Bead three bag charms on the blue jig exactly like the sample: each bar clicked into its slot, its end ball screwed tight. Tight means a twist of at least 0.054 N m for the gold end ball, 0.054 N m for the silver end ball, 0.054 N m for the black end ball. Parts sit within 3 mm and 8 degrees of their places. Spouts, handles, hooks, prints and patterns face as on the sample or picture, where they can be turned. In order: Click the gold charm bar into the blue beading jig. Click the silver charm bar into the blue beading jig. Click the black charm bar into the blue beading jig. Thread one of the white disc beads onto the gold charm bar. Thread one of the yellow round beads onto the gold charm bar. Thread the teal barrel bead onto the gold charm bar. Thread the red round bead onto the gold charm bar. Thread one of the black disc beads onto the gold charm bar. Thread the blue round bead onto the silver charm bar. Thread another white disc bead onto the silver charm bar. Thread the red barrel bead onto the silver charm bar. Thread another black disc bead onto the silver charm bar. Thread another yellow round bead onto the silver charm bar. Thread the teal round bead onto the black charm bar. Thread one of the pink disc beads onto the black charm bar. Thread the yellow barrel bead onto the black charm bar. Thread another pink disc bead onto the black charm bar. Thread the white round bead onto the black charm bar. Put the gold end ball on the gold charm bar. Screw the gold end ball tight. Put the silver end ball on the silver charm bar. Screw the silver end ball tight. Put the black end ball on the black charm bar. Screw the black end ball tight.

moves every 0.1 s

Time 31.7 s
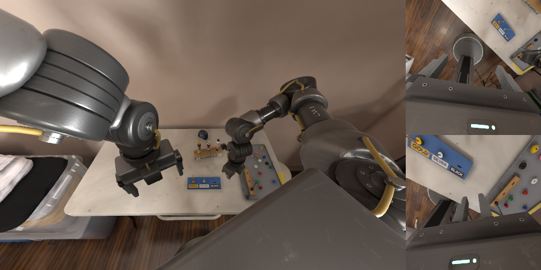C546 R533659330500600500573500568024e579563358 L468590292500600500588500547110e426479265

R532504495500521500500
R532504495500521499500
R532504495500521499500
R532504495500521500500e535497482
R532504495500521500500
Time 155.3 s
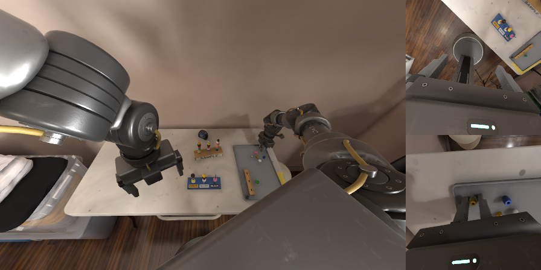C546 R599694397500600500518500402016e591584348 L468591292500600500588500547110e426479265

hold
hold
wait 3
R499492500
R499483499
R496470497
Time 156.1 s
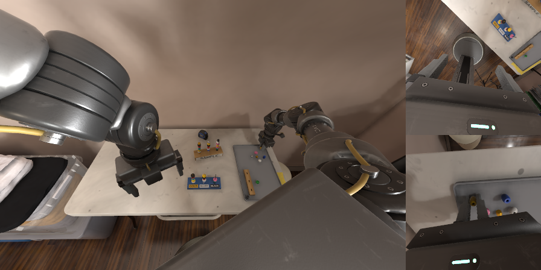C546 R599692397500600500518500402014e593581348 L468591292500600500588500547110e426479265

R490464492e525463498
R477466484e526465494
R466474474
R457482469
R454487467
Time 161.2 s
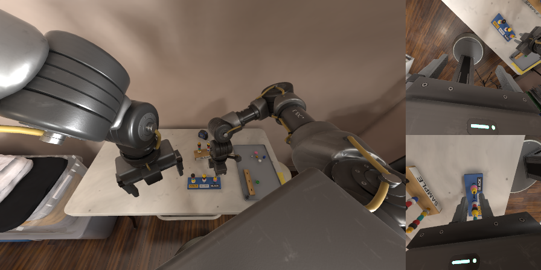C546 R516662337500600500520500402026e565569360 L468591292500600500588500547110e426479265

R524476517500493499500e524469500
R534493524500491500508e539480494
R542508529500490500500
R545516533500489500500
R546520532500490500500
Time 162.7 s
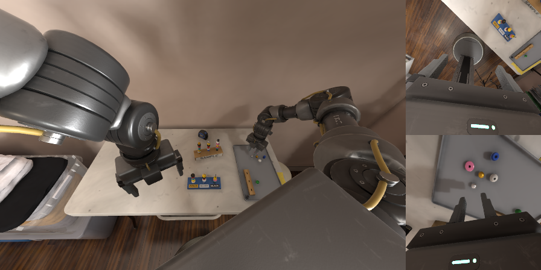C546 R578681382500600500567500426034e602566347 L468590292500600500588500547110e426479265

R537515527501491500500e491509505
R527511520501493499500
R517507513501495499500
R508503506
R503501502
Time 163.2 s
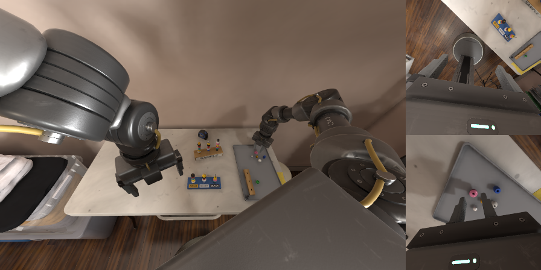C546 R588685390500600500573500432034e599570348 L468590292500600500588500547110e426479265

hold
hold
hold
R500509499
R499518499
R499522499
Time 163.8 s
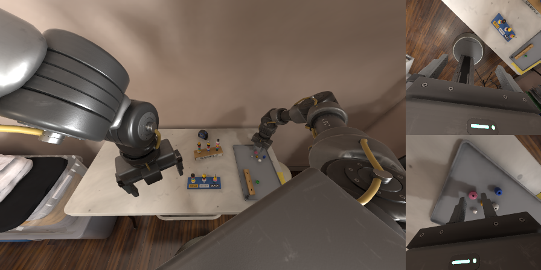C546 R588689390500600500573500432034e598572349 L468590292500600500588500547110e426479265

R499519500
R500512500
hold
hold
hold
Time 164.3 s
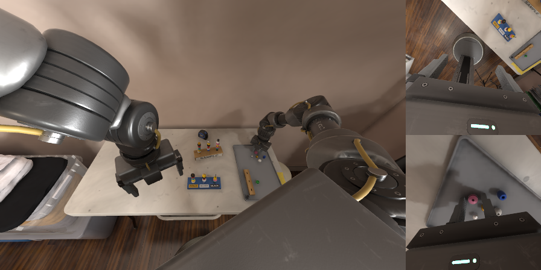C546 R588693390500600500573500432034e595576349 L468590292500600500588500547110e426479265

R500499500500500500466
hold
hold
R500500500
hold
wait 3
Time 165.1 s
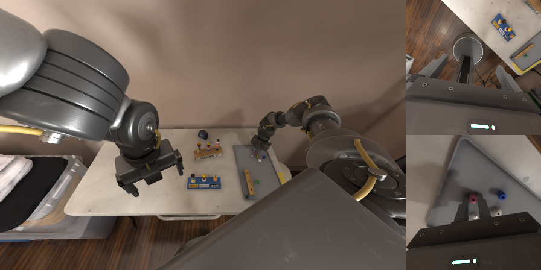C546 R588693390500600500573500432020e595576349 L468590292500600500588500547110e426479265

R500492500
R499483499
R496470497
R490464493
R478465484
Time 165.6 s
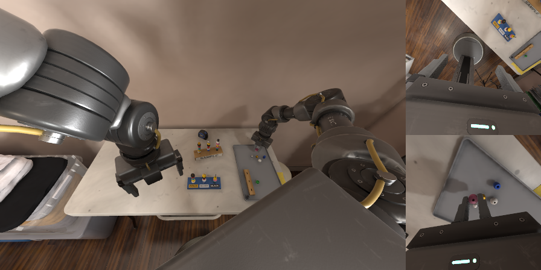C546 R586684389500600501573500432020e600569347 L468590292500600500588500547110e426479265

R467474475
R458481470
R455486468
R453487467
R454488466
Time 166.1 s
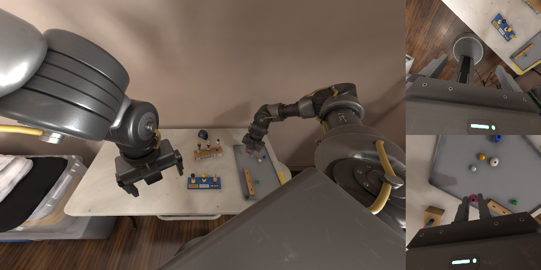C546 R565673373500600501573500432020e603563347 L468590292500600500588500547110e426479265

R454488466e486497509
R454488467e481496512
R454488467
R453488467
R454488466
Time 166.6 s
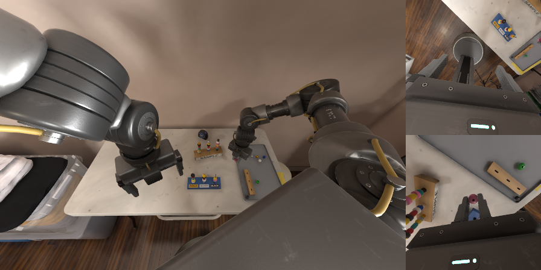C546 R545668358500600501573500432020e594563352 L468590292500600500588500547110e426479265

R454488466
R455489466e457501516
R454490467e453500516
R457493469e451502513
R462496473e454505509
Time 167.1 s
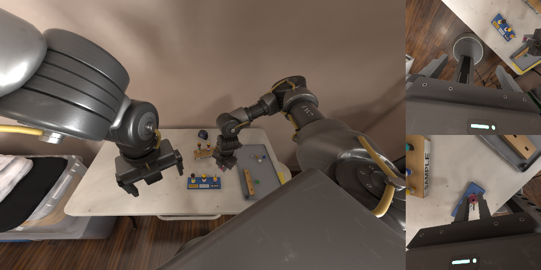C546 R523663342500600500573500432020e572564359 L468590292500600500588500547110e426479265

R472500480e465504506
R481501487
R491501493
hold
hold
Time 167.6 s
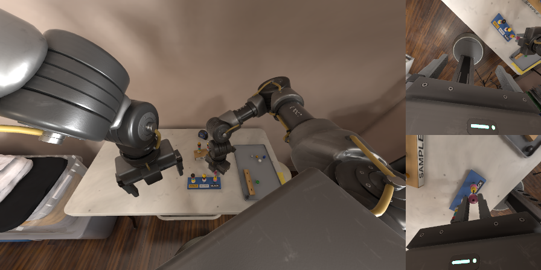C546 R514663336500600500573500432020e561565361 L468590292500600500588500547110e426479265

hold
hold
R500503500
R500505499
R500507499
R500508500
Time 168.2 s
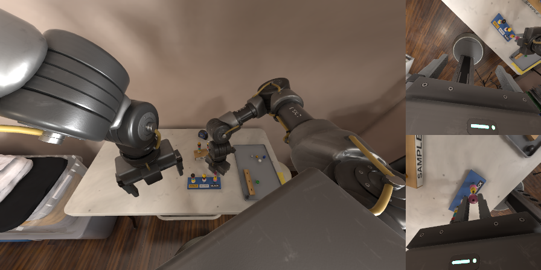C546 R514665336500600500573500432020e561566361 L468590292500600500588500547110e426479265

R500513500
R500518500
R500520500
R499517500
R500510500
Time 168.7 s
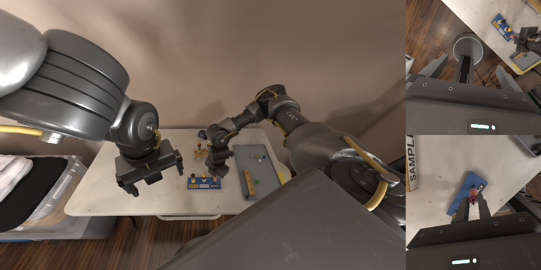C546 R514672336500600500573500432020e561572360 L468590292500600500588500547110e426479265

R500504500
hold
hold
R500500500500500500512
hold
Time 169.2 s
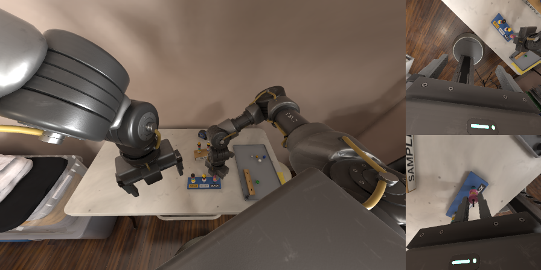C546 R514674336500600500573500432028e561573360 L468590292500600500588500547110e426479265

hold
hold
R500495499
R500488499
R501477500
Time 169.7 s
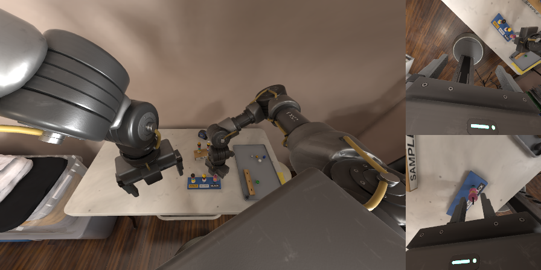C546 R514671336500600500573500432032e561572360 L468590292500600500588500547110e426479265

R503468502500499500500
R509469505500498500500e513474503
R517481508500497500500e521481500
R528497513500496500500e533490496
R538509518500495500500e544499491
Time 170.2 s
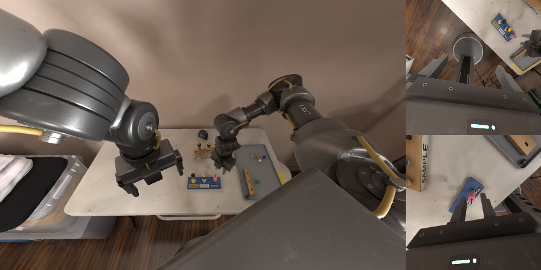C546 R522662340500600500576500435032e570563360 L468590292500600500588500547110e426479265

R546515523500494500500
R550518524500493500500
R550517525500493500500
R550517524500493500500
R550516525500493500500
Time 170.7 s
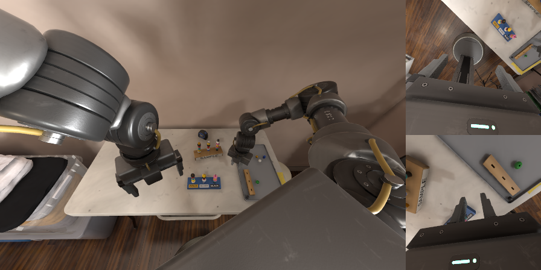C546 R546670352500600500583500444032e594565352 L468590292500600500588500547110e426479265

R550517525500493500500
R550517525501492500500e528499483
R550517524501493500500e523499485
R551516524501493500500e520500486
R549516524500493500500e516502488
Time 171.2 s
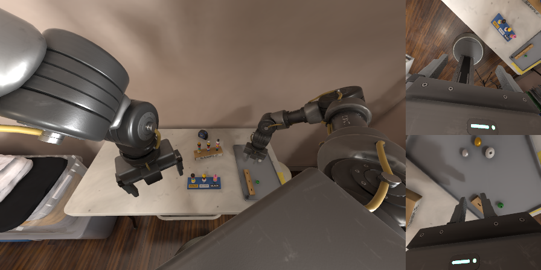C546 R571678364500600500589500455032e607564344 L468590292500600500588500547110e426479265

R548516524500493500500e511503491
R544515522500493500500e508507492
R535511518501495500500e506508494
R526509513501496499500
R514505507
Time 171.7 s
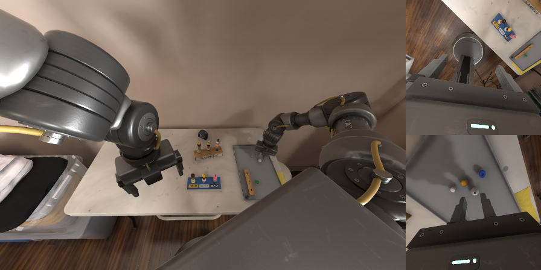C546 R588685373500600500593500463032e611567340 L468590292500600500588500547110e426479265

R506501503
R501499501500500500500
hold
hold
R499510499
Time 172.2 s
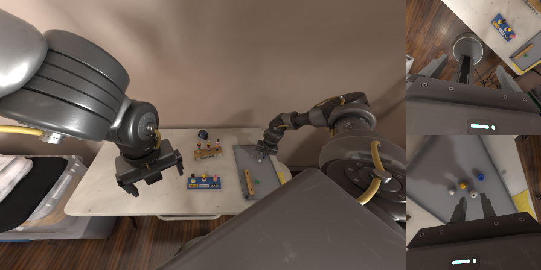C546 R589685374500600500593500463032e611568340 L468590292500600500588500547110e426479265

R499518499
R500523499
R500519500
R500512500
hold
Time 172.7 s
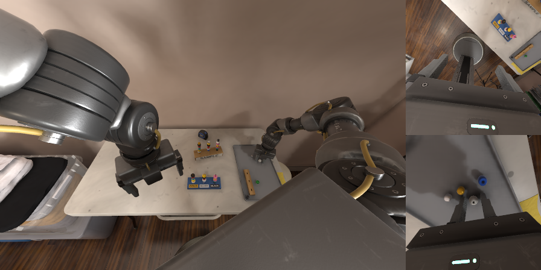C546 R589693373500600500593500463032e607573342 L468590292500600500588500547110e426479265

R500500500
hold
R500500499500500500468
hold
hold
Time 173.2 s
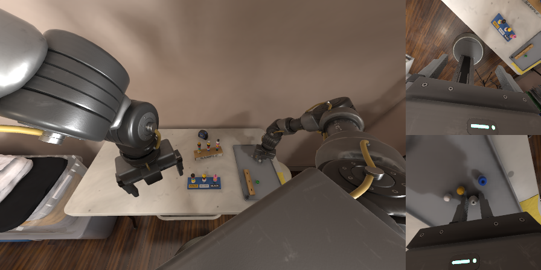C546 R589693373500600500593500463025e607573342 L468590292500600500588500547110e426479265

R500499500
hold
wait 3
R500492500
R499481500
R495468498
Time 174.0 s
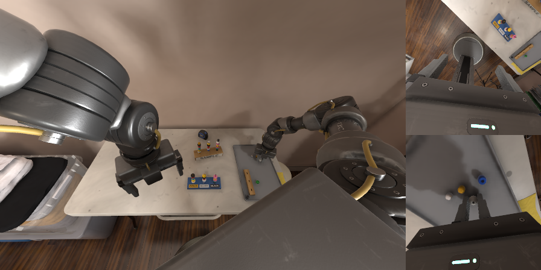C546 R589690373500600500593500463019e609571341 L468590292500600500588500547110e426479265

R489460494
R475462487
R462469481
R451479476
R448485475e485496513
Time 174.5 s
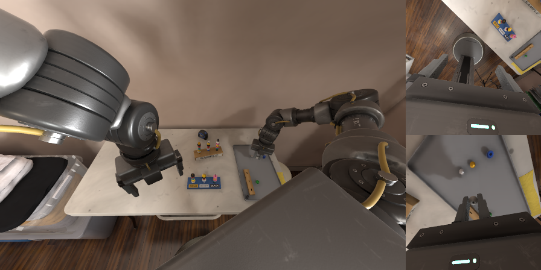C546 R578675368500600500593500463019e613564340 L468590292500600500588500547110e426479265

R446488474e479498517
R447488474e474500519
R447487473e470502520
R447487473e464501522
R447487473e460503522
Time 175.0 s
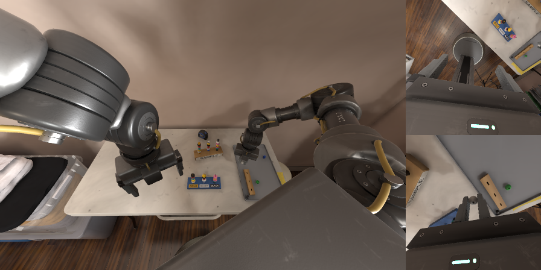C546 R550668354500600500593500463019e600564349 L468590292500600500588500547110e426479265

R447488474e455503522
R447489474e450504521
R447490474e446503520
R450493475e444505516
R455495478e447504512
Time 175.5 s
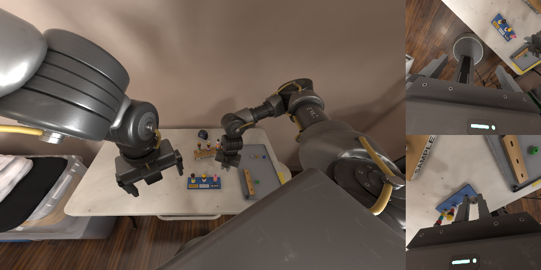C546 R524663341500600500593500464019e575565359 L468590292500600500588500547110e426479265

R466498483e459504507
R478500489e472504503
R489501494e486503501
Re495502500
hold
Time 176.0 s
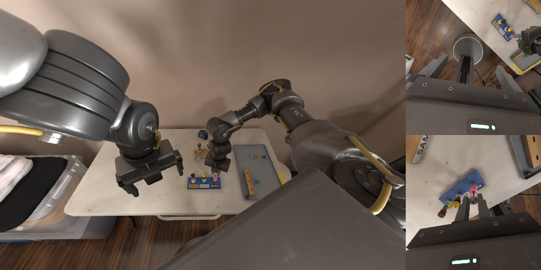C546 R514663336500600500593500463019e562567361 L468590292500600500588500547110e426479265

hold
hold
R500503500
R501506500
R501507500
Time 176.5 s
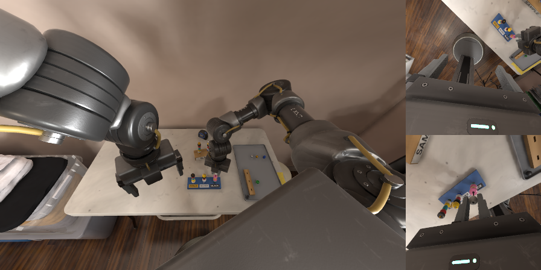C546 R514664336500600500593500463019e563568361 L468590292500600500588500547110e426479265

R500508500
R500510500
R500513500
R500513500
R500512500
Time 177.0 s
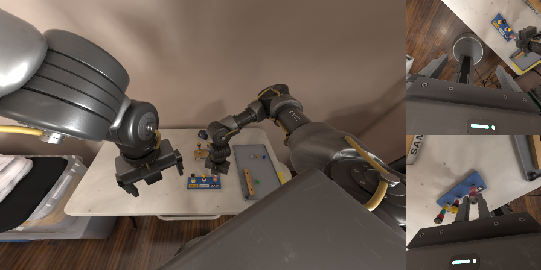C546 R514669336500600500593500463019e563572360 L468590292500600500588500547110e426479265

R500507500
hold
hold
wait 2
R500500500500500500512
hold
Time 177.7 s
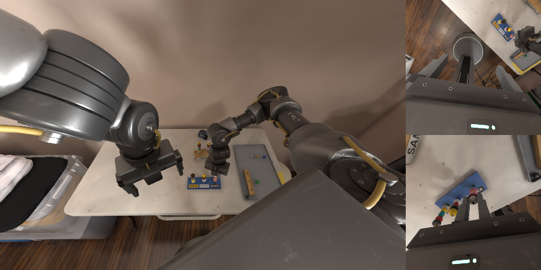C546 R514671336500600500593500463019e563573359 L468590292500600500588500547110e426479265

hold
hold
R500498500
R500492500
R500484500
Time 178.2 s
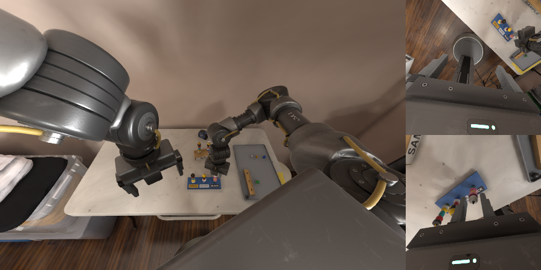C546 R514670336500600500593500463031e563572360 L468590292500600500588500547110e426479265

R503476502500497500500
R508473505500494500500e508477502
R518483511500490500500
R527497516500487500500
R536508521500483500500
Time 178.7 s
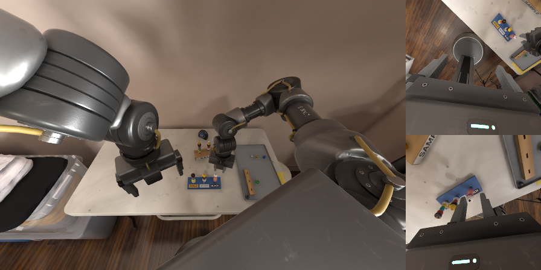C546 R519661339500600500596500473031e571565360 L468590292500600500588500547110e426479265

R539512524500481500496
R541514525500480500500
R540514525500480500500
R540514524501480500500e534498486
R539514524501480500500
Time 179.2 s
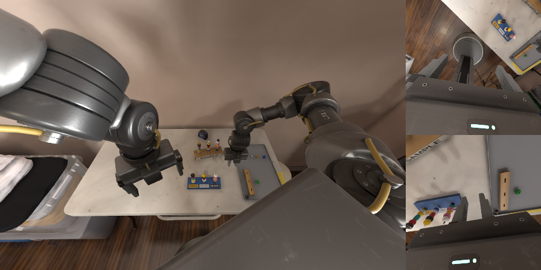C546 R540668352500600500600500508027e591565353 L468590292500600500588500547110e426479265

R539514524501480500500
R541514525500480500500
R541514525500480500500
R540513525500480500500
R539513524501480500500
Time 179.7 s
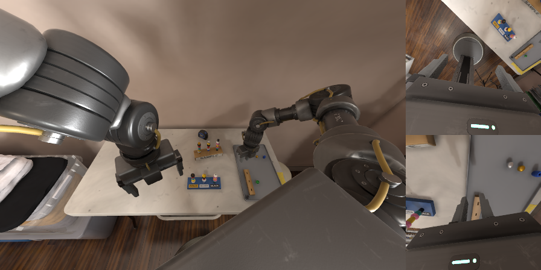C546 R557674363500600500593500537027e602565347 L468590292500600500588500547110e426479265

R539513524501480500500e508499495
R540514525500480500500e507501495
R539513526500480500500e506506495
R539514523500481500500
R535512521501482500500
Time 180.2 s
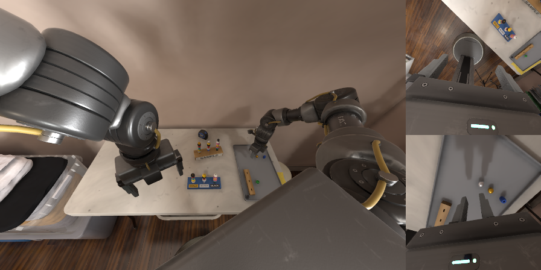C546 R579682376500600499573501568027e606567344 L468590292500600500588500547110e426479264

R527509516501486500500
R518506511501490499500
R508502505
R502500502
hold
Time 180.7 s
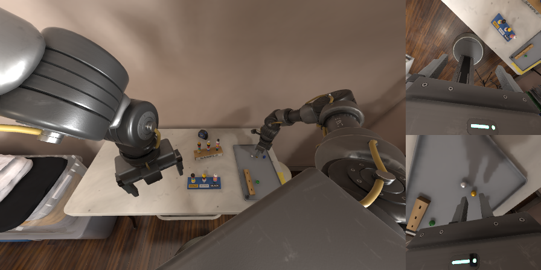C546 R587684381500600500562500578027e605568344 L468590292500600500588500547110e426479264

R500500500
hold
R500505500
R500513499
R500520499
R499521499
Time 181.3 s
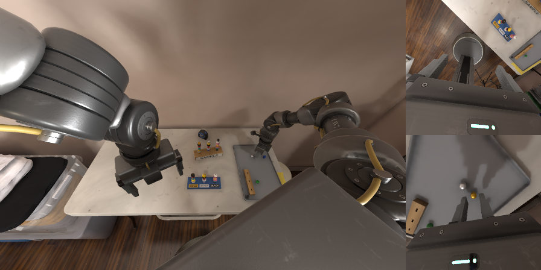C546 R587689381500600500562500578027e603571345 L468590292500600500588500547110e426479265

R500516500
R500508500
hold
hold
R500499500500500500473
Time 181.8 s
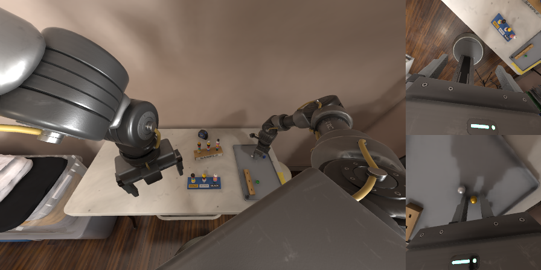C546 R587693381500600500562500578027e601574346 L468590292500600500588500547110e426479265

hold
hold
hold
hold
hold
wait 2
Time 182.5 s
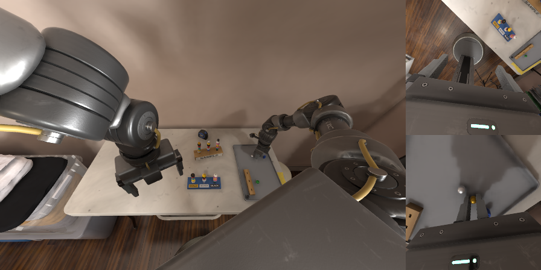C546 R587693381500600500562500578014e601574346 L468590292500600500588500547110e426479264

R500492500
R499483500
R496471498500498500500
R490464495500495500500
R477465489500491500500
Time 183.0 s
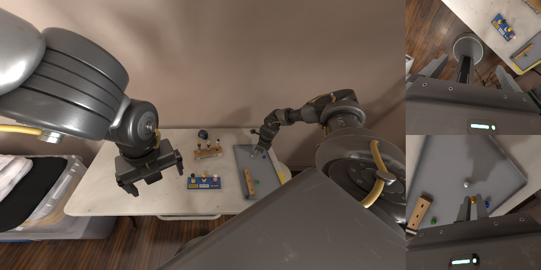C546 R585681380500600501559499581014e606567344 L468590292500600500588500547110e426479264

R464472484500488500500
R454481480499485500500
R450486479499484500500e485493511
R448490478499484500500e478495515
R447490477500484500500
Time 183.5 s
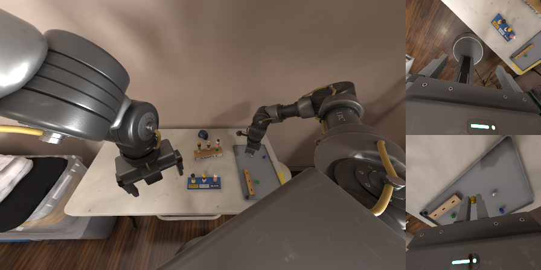C546 R562674370500600500537500593014e602562347 L468590292500600500588500547110e426479265

R448490477500485500500
R447489476500484500500
R448490477499484500500
R448490477499484500500
R447490477500484500500e457497517
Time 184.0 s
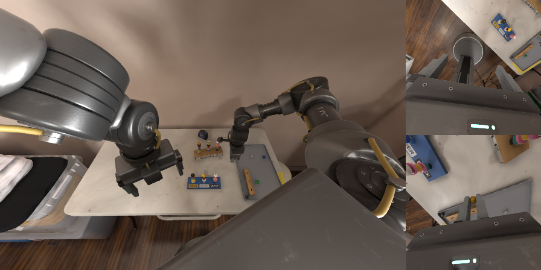C546 R539669360500600500513500599014e587562355 L468590292500600500588500547110e426479265

R448489477500484500500
R448489477500485500500
R448490477499485500500
R447490477500484501500
R448491477500484500500
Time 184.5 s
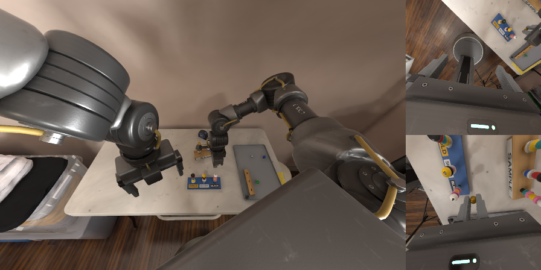C546 R513664349500600500487500599014e563562361 L468590292500600500588500547110e426479265

R447494477500484500500e442497503
R448497477500485500500
R452499479500486500500
R459501481500488500500
R470501486500491500500
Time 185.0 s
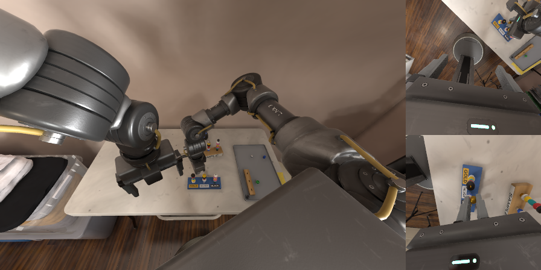C546 R490663338501600500463500593014e537562361 L468590292500600500588500547110e426479265

R480501490500494501500
R490500496500497501500
hold
hold
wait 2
R500502500
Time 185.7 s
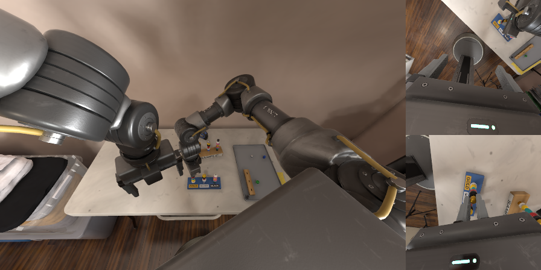C546 R484663336500600500458500591014e531563359 L468590292500600500588500547110e426479265

R500505500
R500507500
R500506500
R501506500
R501506500
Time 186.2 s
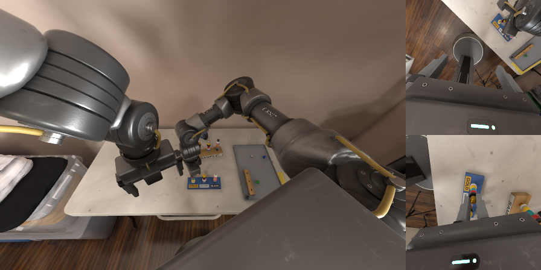C546 R484666336500600500458500591014e531565359 L468590292500600500588500547110e426479265

R500504500
R500500500
hold
hold
hold
